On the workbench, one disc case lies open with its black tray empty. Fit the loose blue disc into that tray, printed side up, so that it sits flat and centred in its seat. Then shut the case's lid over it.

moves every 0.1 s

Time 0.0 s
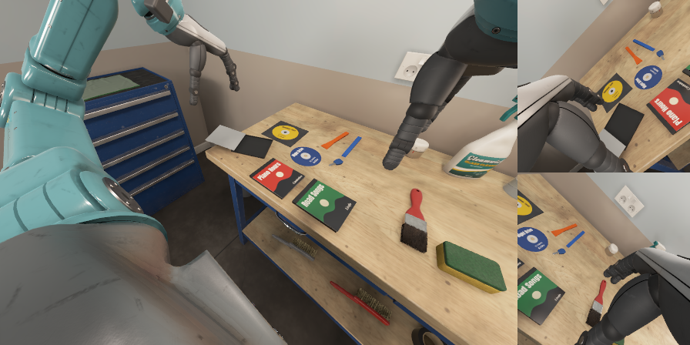C545 R549533297500600500569500572096t515488623i521606624m504606625e586496230 L478539354500600500431500428096t515512623i521394624m504394625e406536326

hold
Lt507496501i500497499m500499500
Lt537474501i501491496m500491499
Lt558443487i503475486m500477495
Lt552417467i505469479m500461482
Lt513409452i505469475m500464479
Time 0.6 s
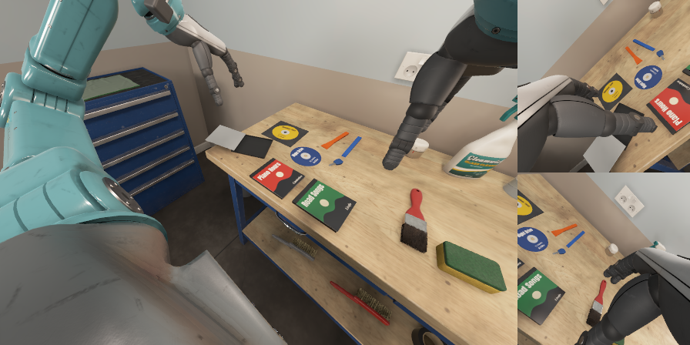C545 R549533297500600500569500572096t515488623i521606624m504606625e586496230 L478539354500600500431500428077t572464614i524373613m504371620e406536326

Lt487434462
Li501494493m500490491
Lt488489494i500499498m500496496
Lt491495499
L500503500500502500500t494497499
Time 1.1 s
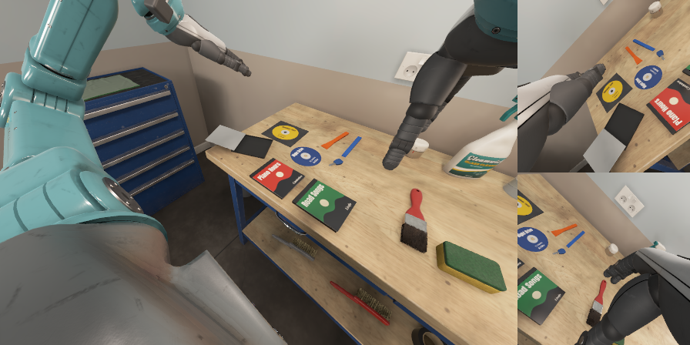C545 R549533297500600500569500572096t515488623i521606624m504606625e586496230 L478539354500600500431500428032t559399576i527357597m504347602e406536326

L500508499500504500500t496498499
L501515499500507500500t498499499
L501521499500510500500
L502526499500513500500
L502531500500516500500
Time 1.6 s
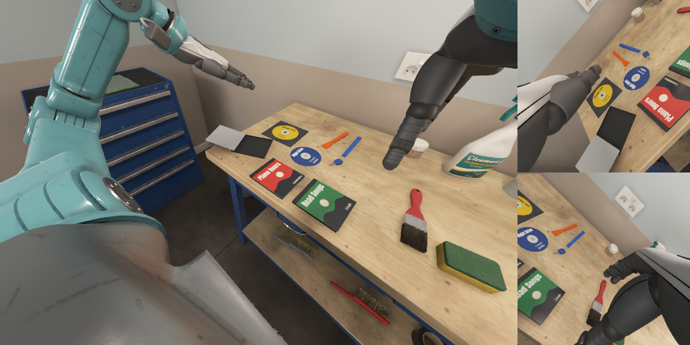C545 R549533297500600500569500572096t515488623i521606624m504606625e586496230 L478548353500600500421500439030t555396575i527357597m504347602e407548327

L503534500500518500500
L504536501500518500500
L506536502500518500500
L507536502500518500500
L507535502500518500500
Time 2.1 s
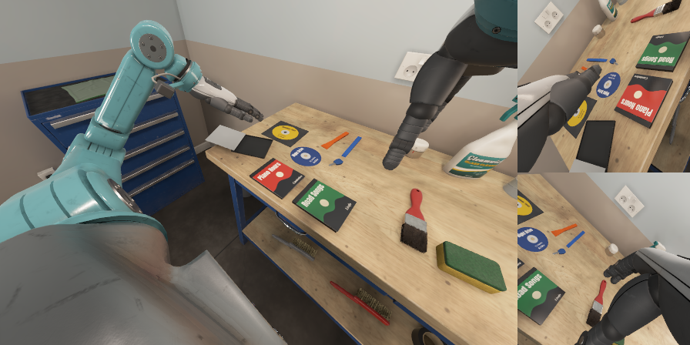C545 R549533297500600500569500572096t515488623i521606624m504606625e586496230 L481567354500600500405500468030t555396575i527357597m504347602e411567325

L508535503500518500500
L509536503500518500500
L511536503500518500500
L511535504500518500500
L511533504501517500500
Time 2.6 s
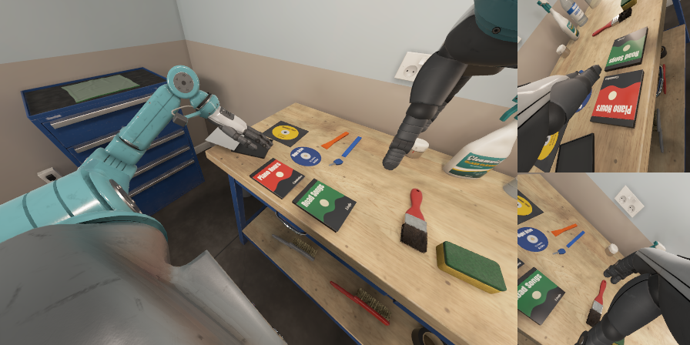C545 R549533297500600500569500572096t515488623i521606624m504606625e586496230 L485584355500600499400500498030t555396575i527357597m504347602e413574323

L511529503501515500500
L510524503500513500500
L508518502500509500500
L506513501500506500500
L503507501500504500500
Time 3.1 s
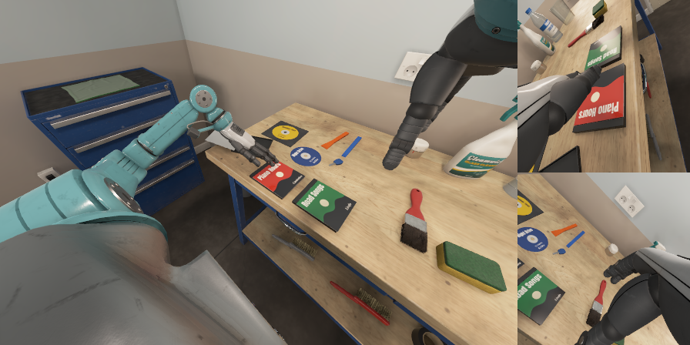C545 R549533297500600500569500572096t515488623i521606624m504606625e586496230 L491598357500600500402500522030t555396575i527357597m504347602e417576324

hold
L500501500
hold
hold
L501503500
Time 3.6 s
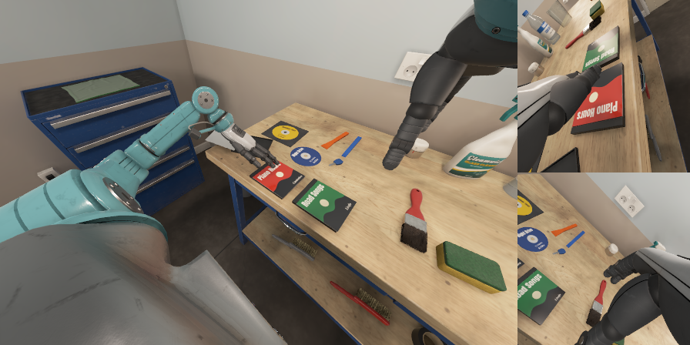C545 R549533297500600500569500572096t515488623i521606624m504606625e586496230 L491599357500600500403500524030t555396575i527357597m504347602e418577325

L501510500
L501516500
L501518500
L501516500
L501514500
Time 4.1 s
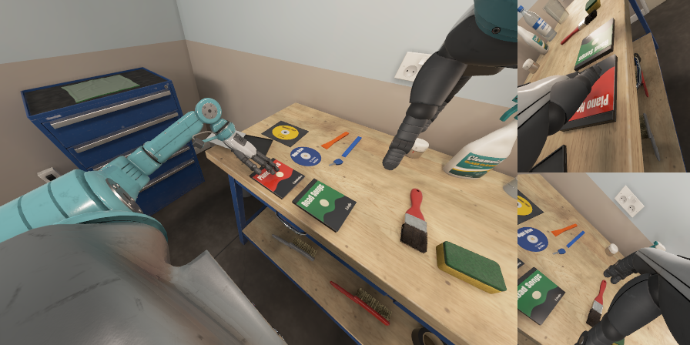C545 R549533297500600500569500572096t515488623i521606624m504606625e586496230 L492606357500600500403500524030t555396575i527357597m504347602e418580323

L501513500
L500512500
L499511500
L500509500
L500506500
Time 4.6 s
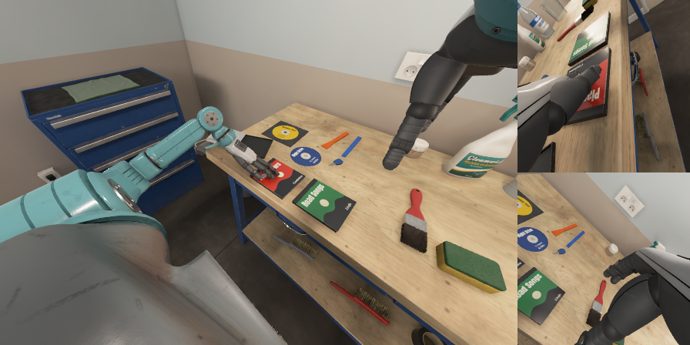C545 R549533297500600500569500572096t515488623i521606624m504606625e586496230 L492612357501600500403501524031t555396575i527357597m504345600e418582321

hold
hold
Lm501503504
L499502497
L497502494m500504505
L496502492m501504505
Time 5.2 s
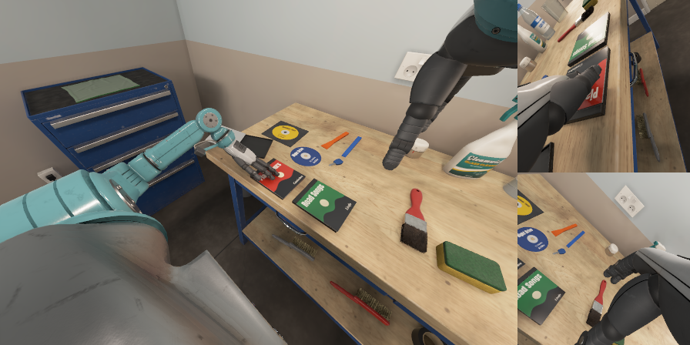C545 R549533297500600500569500572096t515488623i521606624m504606625e586496230 L491612356501600500403501523031t555396575i527357597m503344599e417582320

L497502492
L498502494m502505506
Lm502505506
L499502499
Lm503506507
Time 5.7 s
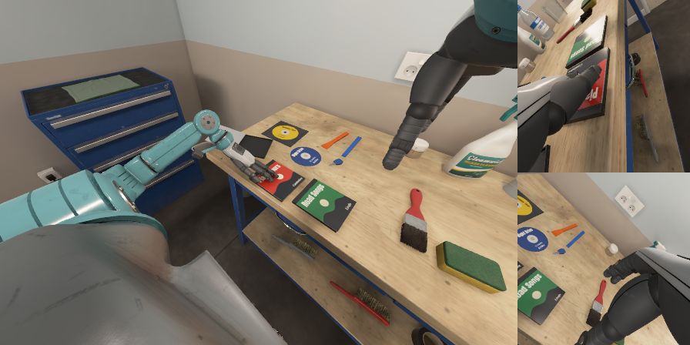C545 R549533297500600500569500572096t515488623i521606624m504606625e586496230 L491612354502600500403502523031t555396575i527357597m503344599e415583318

L499501499
L499497499
L499493500m503506507
L499489500m502506506
L501485499
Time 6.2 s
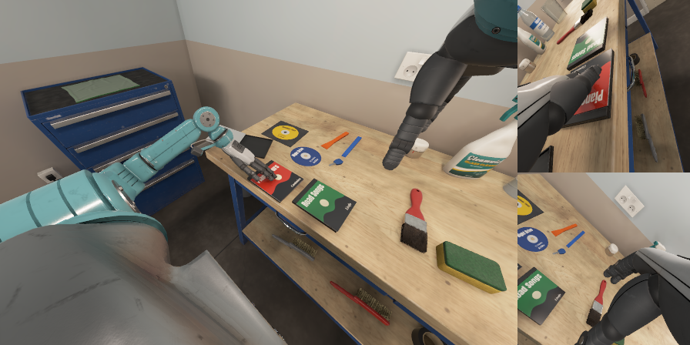C545 R549533297500600500569500572096t515488623i521606624m504606625e586496230 L490609354500600500403500524028t555396575i527357597m506350606e415581319

L504479498500501501500m499499499
L509478496500503500500m498496495
L523486491500507500500m498495495
L537495486500510500500
L545500483500512500500
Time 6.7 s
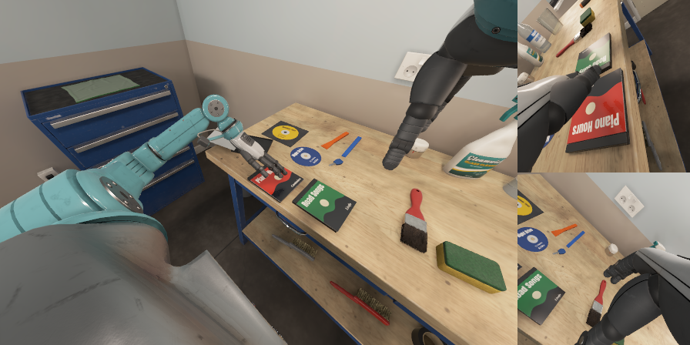C545 R549533297500600500569500572096t515488623i521606624m504606625e586496230 L497602351500600500405500531030t555396575i527357597m505347602e422579326

L547501482500512499500
L547501482500512499500
L545501482500512500500
L539503484500511500500
L531507488500508499500
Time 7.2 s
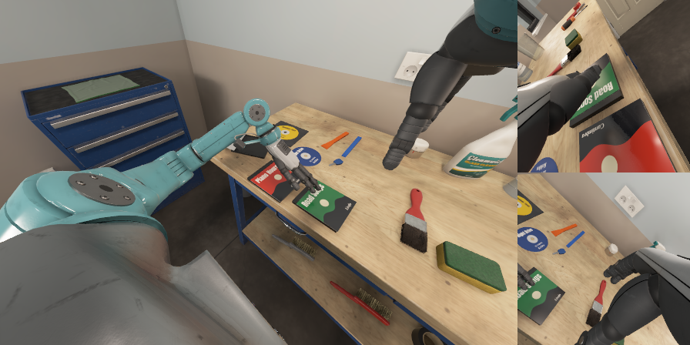C545 R549533297500600500569500572096t515488623i521606624m504606625e586496230 L523602340499600500415499552030t555396575i527357597m505346602e445583332

L517513493500504499500
L506517498
L500517500
L500514500
L500512500
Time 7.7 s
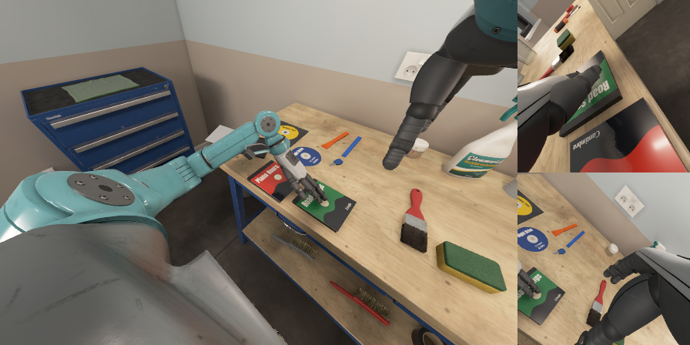C545 R549533297500600500569500572096t515488623i521606624m504606625e586496230 L528610338500600500417500555030t555396575i527357597m505346602e448586330

L500510500
L499506500
hold
L500503500m500503504
Lm500504504
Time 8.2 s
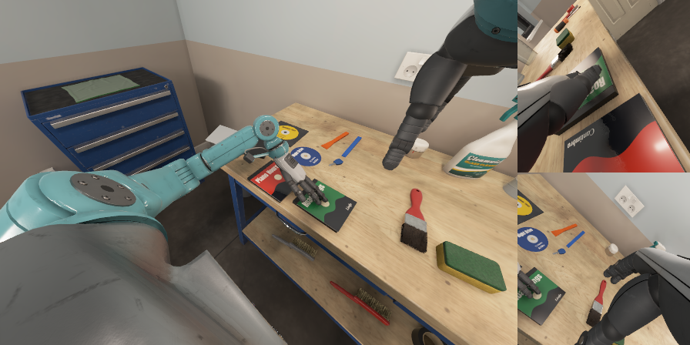C545 R549533297500600500569500572096t515488623i521606624m504606625e586496230 L528612339501600500417501555032t555396575i527357597m505344598e447587330

Lm500505505
L497502498
L493502495
L488502492m500504504
L485502489m501504505
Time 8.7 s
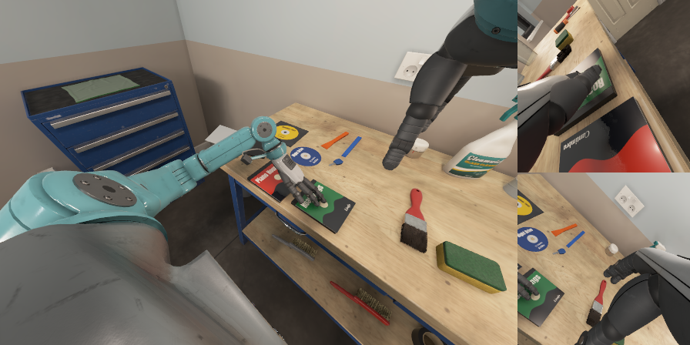C545 R549533297500600500569500572096t515488623i521606624m504606625e586496230 L525612337502600499417502555031t555396575i527357597m503344599e444588329

L485502490m502506507
L488502492m502507508
L492502495m502505506
Lm503505506
Lm503505507
